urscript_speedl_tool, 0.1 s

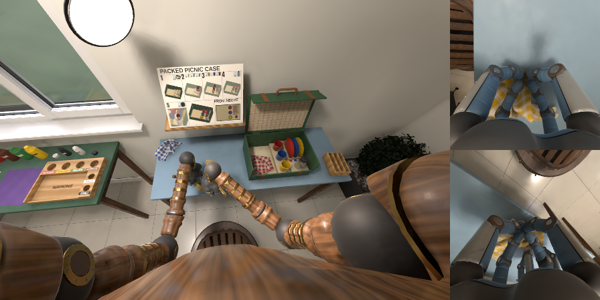R -75 936 310, -6 100 3, -100 -6 6, 4, tips 0 -13 174, 9 -3 171, -3 10 172, -11 0 173. L -206 991 398, 0 100 1, -94 0 34, 18, tips 0 19 176, 18 0 176, 0 -18 176, -18 0 176. Base. Camera 1006, 0 84 54, 100 0 0

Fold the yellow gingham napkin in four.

speedl(in_tool([0.000, 0.000, 0.000, 0.00, 0.00, 0.00]), a=5) # right
rq_move(255) # right
set_thumb([0.000, 0.000, 0.000]) # right
set_index([0.000, 0.000, 0.000]) # right
set_middle([0.000, 0.000, 0.000]) # right
set_ring([0.000, 0.000, 0.000]) # right
speedl(in_tool([0.000, 0.000, 0.000, 0.00, 0.00, 0.00]), a=5) # left
rq_move(245) # left
set_thumb([0.000, -0.038, -0.024]) # left
set_index([-0.055, 0.000, -0.034]) # left
set_middle([0.000, 0.055, -0.034]) # left
set_ring([0.055, 0.000, -0.034]) # left
set_base([0.000, 0.000, 0.00])
